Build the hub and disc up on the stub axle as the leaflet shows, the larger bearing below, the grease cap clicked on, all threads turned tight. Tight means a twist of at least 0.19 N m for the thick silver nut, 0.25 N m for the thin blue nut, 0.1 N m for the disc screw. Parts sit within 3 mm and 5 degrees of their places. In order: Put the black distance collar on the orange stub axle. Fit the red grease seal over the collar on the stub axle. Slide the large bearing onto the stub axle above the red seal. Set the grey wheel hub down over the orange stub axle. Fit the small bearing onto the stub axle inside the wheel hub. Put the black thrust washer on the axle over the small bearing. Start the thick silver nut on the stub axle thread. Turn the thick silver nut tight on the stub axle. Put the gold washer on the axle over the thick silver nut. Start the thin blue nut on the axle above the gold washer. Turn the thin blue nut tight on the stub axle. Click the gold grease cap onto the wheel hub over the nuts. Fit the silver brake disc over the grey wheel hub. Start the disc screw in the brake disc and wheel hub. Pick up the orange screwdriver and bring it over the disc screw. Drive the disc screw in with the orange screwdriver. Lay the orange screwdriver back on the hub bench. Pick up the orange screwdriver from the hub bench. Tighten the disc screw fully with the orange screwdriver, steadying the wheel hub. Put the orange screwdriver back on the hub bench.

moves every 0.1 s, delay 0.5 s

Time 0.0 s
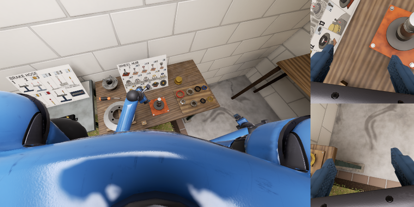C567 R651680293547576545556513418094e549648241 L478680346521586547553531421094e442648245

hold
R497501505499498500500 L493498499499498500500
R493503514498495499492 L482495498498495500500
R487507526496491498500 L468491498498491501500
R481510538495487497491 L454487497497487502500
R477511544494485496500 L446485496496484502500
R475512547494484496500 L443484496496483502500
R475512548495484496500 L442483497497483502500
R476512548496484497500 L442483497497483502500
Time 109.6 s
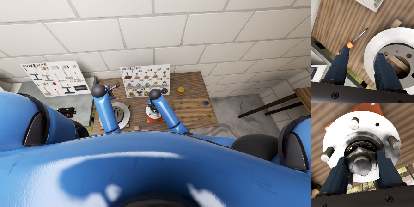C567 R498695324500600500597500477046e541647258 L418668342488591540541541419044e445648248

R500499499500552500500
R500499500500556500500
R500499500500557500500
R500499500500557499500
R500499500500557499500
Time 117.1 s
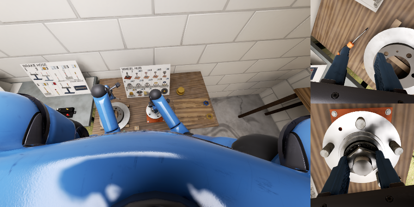C567 R498696323500600499502499400046e541647257 L418668342488591540541542419044e445648249

R500499502500556499500
R500499502500556499500
R501499502500556499500
R501499502500556499500
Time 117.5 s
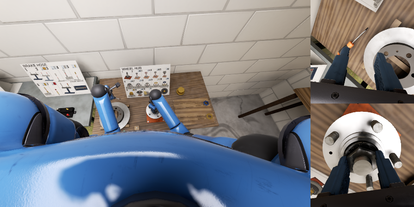C567 R498696323499600500426499433046e541647257 L418668342488591540541542419044e445648249

R501499502500555499500
R501499502499555499500
R501499502499556499500
R502499501500556499500
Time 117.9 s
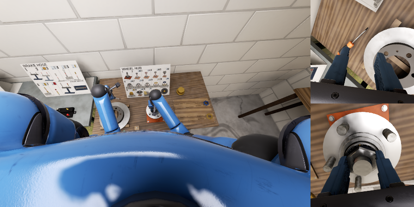C567 R497696323500600500401500512046e542647257 L418668342488591540541542419044e445648249

R502499501500556499500
R502499501500552499500
R502499501499532499500
R502499501499512500500
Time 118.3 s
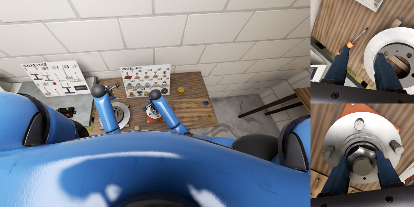C567 R497696323500600500443500582046e541647257 L418668342488591540541542419044e445648249

R502499501500505500500
hold
R502499501500505500517
hold
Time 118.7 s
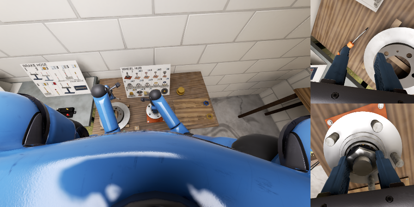C567 R497696323500600500517500599046e542647257 L418668342488591540541541419044e445648249

hold
hold
hold
hold
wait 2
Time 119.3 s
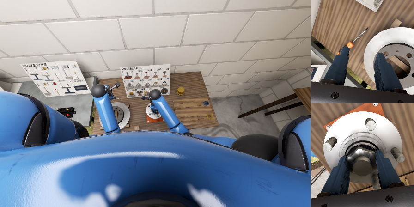C567 R497696323500600500518500598046e542647257 L418668342488591540541541419044e445648249

R500490499
R505481499500501500503
R522485499502506500500
R541496498503512500506
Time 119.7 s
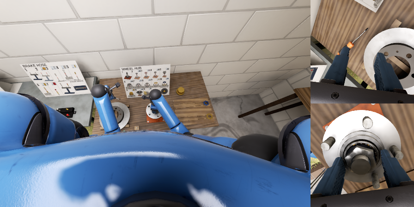C567 R498696324500600500522500598063e541647257 L418668342488591540541542419044e445648248

R551504497504515501500
R554508497505516501509
R554510498505516501500
R554511498505516501500
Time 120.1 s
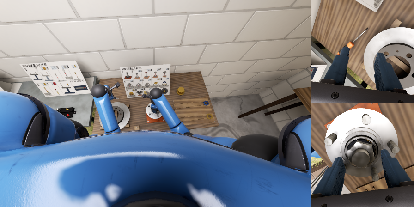C567 R502690323500600501526499597063e543647256 L418668342488591540541541419044e445648248

R554511498505516501500
R553510498505515501500
R553510498505515502500
R554510498505516503500
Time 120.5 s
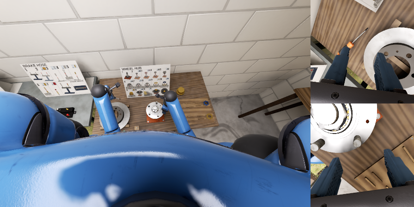C567 R525693322499600508549494587072e551649243 L418668342488591540541542419044e445648249

R555510498505516503500
R555511498504516502500
R554511499504516503500
R554510499505515503500
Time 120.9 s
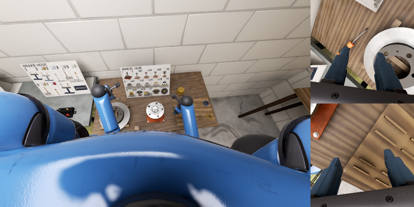C567 R549698321498599516568490572072e552648232 L418668342488591540541541419044e445648249

R555510499505515503500
R555510499504515504500
R555510499504515504500
R554510498504516504500
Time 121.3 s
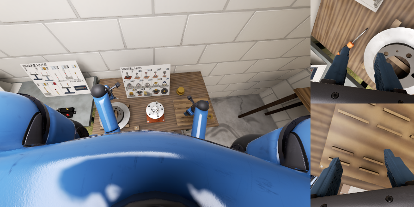C567 R573702320497597523585490553072e548648231 L418668342488591540541542419044e445648249

R553510498504515505500
R550509499504514505500
R539506499503511503500
R525504499502507502500
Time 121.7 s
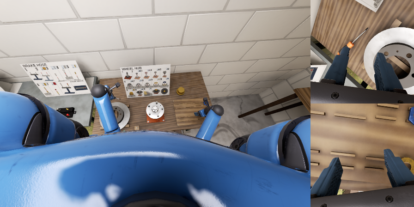C567 R594706319497596529594493534072e548648236 L418668342488591540541541419044e445648249

R512502500
R503500500
hold
hold
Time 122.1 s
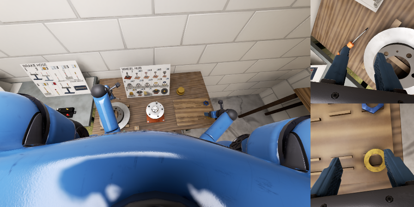C567 R618711317497593536599499511072e557648246 L418668342488591540541541419044e445648248

R500508500
R500517501
R500522501
R500523501
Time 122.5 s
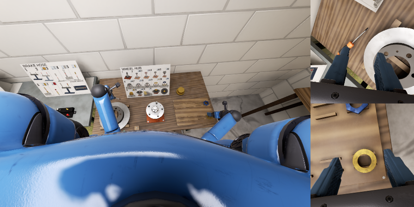C567 R621711317497593537600500508072e559648248 L418668342488591540541542419044e445648249

R500520500
R500513500
R499506500
hold
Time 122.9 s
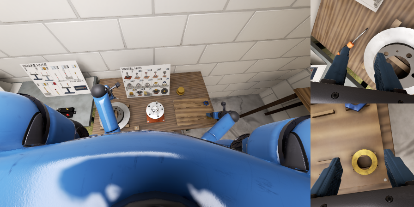C567 R621718317497593537600500508072e560648248 L418668342488591540541542419044e445648249

R500500499
R500500499500500500472
R500500500
hold
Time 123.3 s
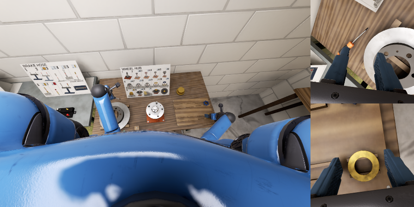C567 R621724318497593537600500508072e561648249 L418668342488591540541542419044e445648248

hold
hold
hold
hold
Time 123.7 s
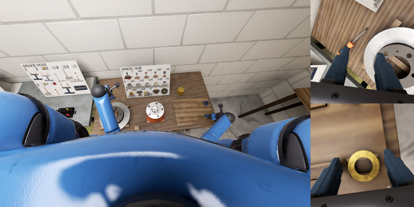C567 R621724317497593537600500508072e561648249 L418668342488591540541542419044e445648249

hold
R500489500500500500490
R496477500500499500500
R482470501500496500500
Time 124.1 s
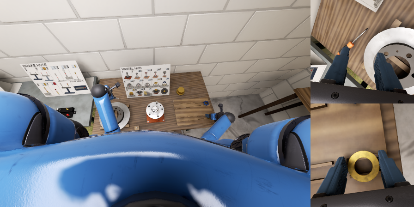C567 R621724318497593537600500508054e561648249 L418668342488591540541542419044e445648249

R466467502500493500500
R455468502499492500500
R450471503499491500500
R448473503499490501500
R447473503499490501500
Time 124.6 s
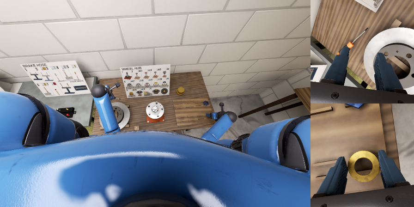C567 R617716318496593537599500511054e558648247 L418668342488591540541542419044e445648248

R448473503500490501500
R447474502500489501500
R446475502500489501500
R445477503500490501500
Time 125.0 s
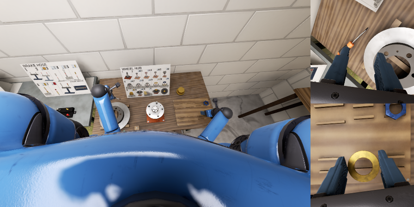C567 R597702319492593535597499524054e549648238 L418668342488591540541542419044e445648249

R444482503500490501500
R442486503500489501500
R441491503500489501500
R441496504500490501500
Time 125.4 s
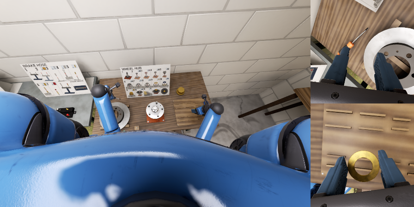C567 R576692320488594533593499537054e546648232 L418668342488591540541542419044e445648249

R441499504500490501500
R440502503500490501500
R440504503501490502500
R440504504501489502500
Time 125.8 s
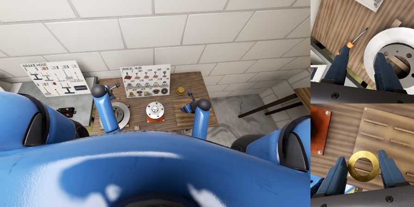C567 R548684322482594530585499553054e550647227 L418668342488591540541542419044e445648249

R441504503501490501500
R445504503501491501500
R457503502500492502500
R470501502500495501500
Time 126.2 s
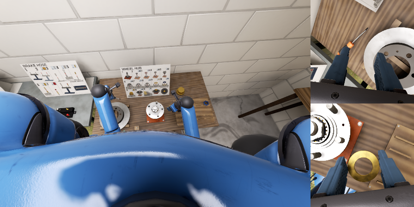C567 R522685324477593527576500565054e554648232 L418668342488591540541542419044e445648249

R485500501
R495500500500499501500
hold
hold
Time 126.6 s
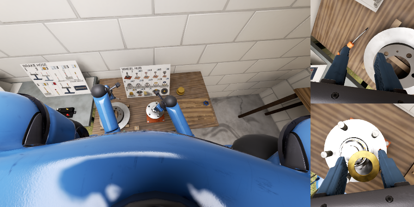C567 R499687325473593524567500575054e552649241 L418668342488591540541541419044e445648248

R501506500501500500500
R500512500
R500514500
R500513499
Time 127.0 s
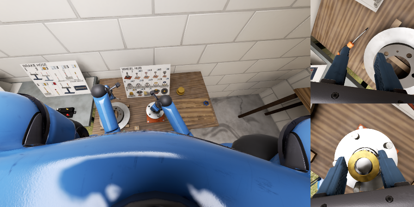C567 R495687325471593524565500576054e551649243 L418668342488591540541542419044e445648249

R501508499
hold
hold
hold
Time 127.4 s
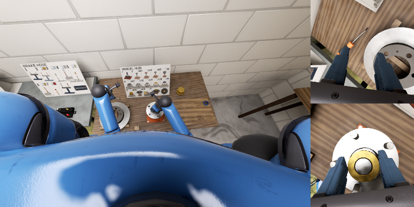C567 R495691325472593525565500576054e551649242 L418668342488591540541541419044e445648248

R500500500500500500512
hold
hold
hold
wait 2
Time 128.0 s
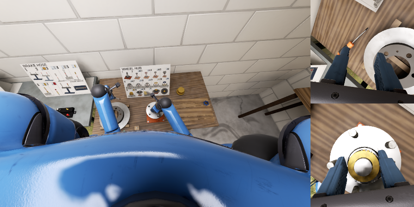C567 R496693325471593525565500576054e552649242 L418668342488591540541542419044e445648249

R500489501
R503480501500499499500
R521484504501494497500
R540494507501489494500
R550504509501486493500
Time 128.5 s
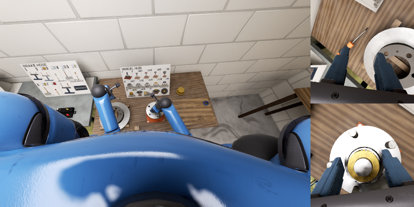C567 R496693325471593525565500576066e552649242 L418668342488591540541541419044e445648249

R554511510501484493500
R555514511500484493500
R554514511500484492500
R554513511501484492500
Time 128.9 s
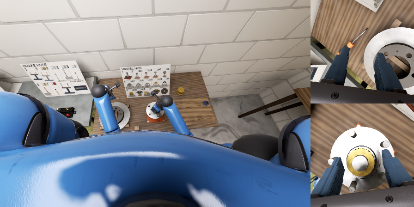C567 R502687326473593524560497580066e552649241 L418668342488591540541541419044e445648249

R555513510501484493500
R555514510500484493500
R555514511499484493500
R555514511499484493500
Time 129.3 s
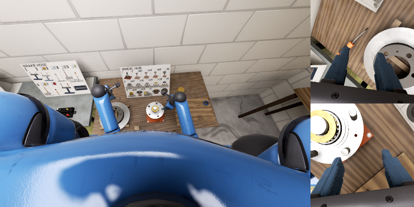C567 R525691331477596519539491592066e551649242 L418668342488591540541542419044e445648249

R555513511499484493500
R555513511499484494500
R554513511499484494500
R555513511499484494500
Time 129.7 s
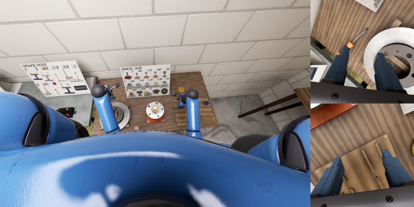C567 R550697335483598514514488598066e553648249 L418668342488591540541542419044e445648249

R555513511499483494500
R555513511498483494500
R555513511498484494500
R553512510498484495500
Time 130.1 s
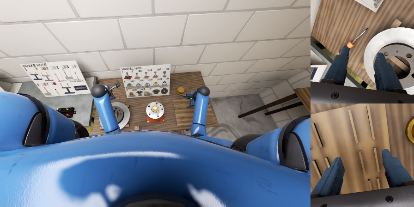C567 R574703339488599509488490599066e558647259 L418668342488591540541541419044e445648248

R549511510498485496500
R538508508498488496500
R526505505499492497500
R513502502
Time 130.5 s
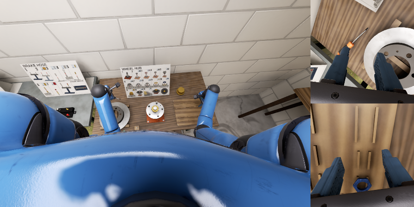C567 R595709343494600505466493594066e564644269 L418668342488591540541542419044e445648249

R503500500500499499500
hold
R499500500500500500500
R500500501
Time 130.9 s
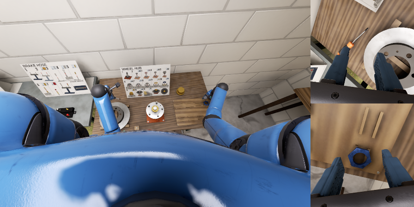C567 R617714347499600500444499583066e577635282 L418668342488591540541542419044e445648248

hold
R500501500
R499506500
R499512500
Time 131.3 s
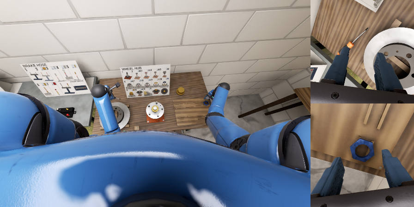C567 R620714347500600500443500582066e578635282 L418668342488591540541542419044e445648249

R499516499500500499500
R499518499
R500515500
R500511500
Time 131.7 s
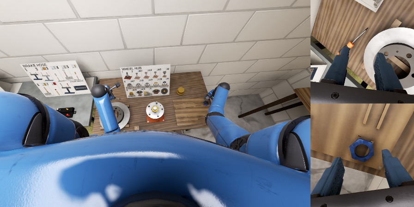C567 R620715347500600500443500582066e578634282 L418668342488591540541541419044e445648248

hold
R500501500
hold
R500499500500500500469
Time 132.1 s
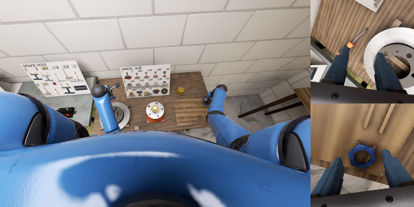C567 R619721347501600500443500582066e579633285 L418668342488591540541542419044e445648249

hold
R500500500
hold
hold
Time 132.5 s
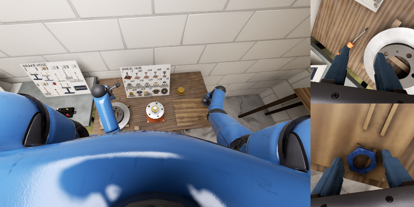C567 R619725347501600500443500582066e580632286 L418668342488591540541542419044e445648249

hold
hold
hold
R500489500
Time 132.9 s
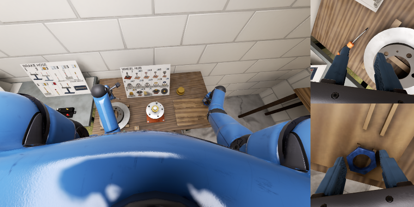C567 R619725347501600500443500582046e580632286 L418668342488591540541541419044e445648248

R498478500500498500500
R487473497500486500500
R475470494501472500500
R467473492502464500500
R464478493502461499500
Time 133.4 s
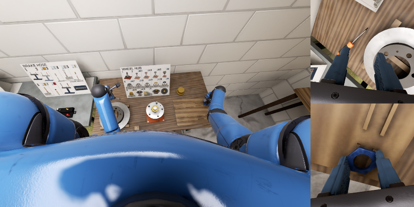C567 R619724347501600500443500582045e580632286 L418668342488591540541541419044e445648248

R463481493501460499500
R464482493501459499500
R464481493501459498500
R464481493502460498500
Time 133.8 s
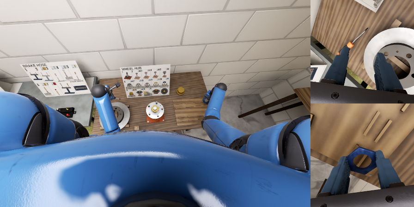C567 R610710346501600503418499557045e570640275 L418668342488591540541541419044e445648248

R464481493502460498500
R464481493501460498500
R464481493501460497500
R464482493501460497500
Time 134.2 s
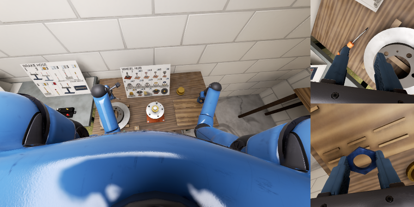C567 R596703343501600505400501505045e564644268 L418668342488591540541541419044e445648248

R464484493501460497500
R464486493501460497500
R463488492500460496500
R463490492500461496500
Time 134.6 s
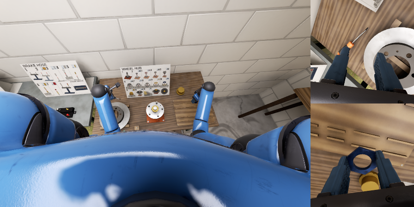C567 R578693340501600509420506440045e556647259 L418668342488591540541542419044e445648249

R462492492499460497500
R461494492498460497500
R461497492498461497500
R461499492498460497500
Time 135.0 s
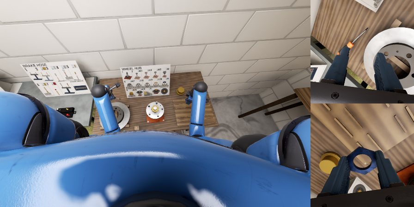C567 R561687337502599511470510405045e553648253 L418668342488591540541542419044e445648248

R461501491498460497500
R460502491498460498500
R460503491497460498500
R460503491497460498500
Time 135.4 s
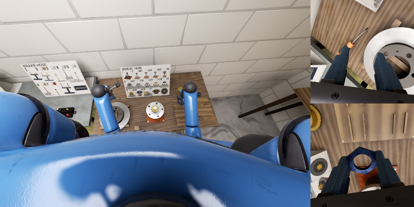C567 R544684333501600509531508405045e551648252 L418668342488591540541542419044e445648249

R460502491497461499500
R460502491497461500500
R459503491498460500500
R461503492498461500500
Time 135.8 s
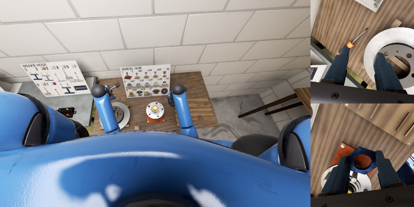C567 R528685330501600507576504435045e549648252 L418668342488591540541542419044e445648249

R468502493498468500500
R477501495498477500500
R488500497499488501500
hold
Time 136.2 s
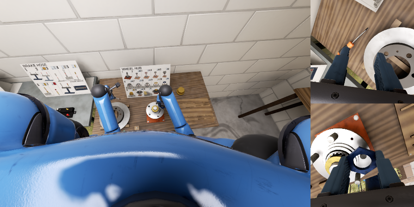C567 R510686326500600502600500491045e545647255 L418668342488591540541542419044e445648248

hold
R501500500500500500500
hold
hold
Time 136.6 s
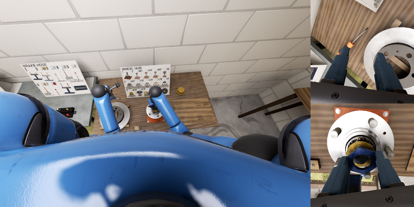C567 R497687324500600500594500535045e541646259 L418668342488591540541541419044e445648248

R500503500501500500500
R500507500
R500509500
R500508500
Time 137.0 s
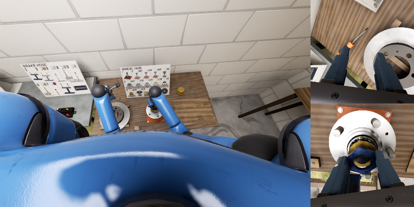C567 R497687324500600500594500535045e540646259 L418668342488591540541542419044e445648249

hold
hold
R501501500500523500500
R501501500500546500500
